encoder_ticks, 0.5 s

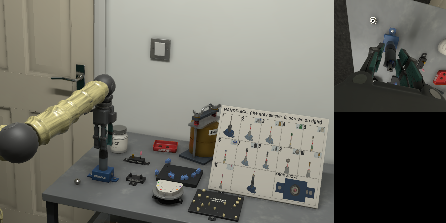R joints 119 54 79 116 -69 -94 -88, 626 -216 156, 0 0 -100, 51 86 0, 39. Torso joints 511. Base. Camera 562 -1902 896, 17 93 -34, 99 -16 5
3406,2658,2950,3366,1266,974,1050,39,511,0,0,2048

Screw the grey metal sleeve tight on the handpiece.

3422,2654,2929,3366,1270,983,1229,15,511,0,0,2048
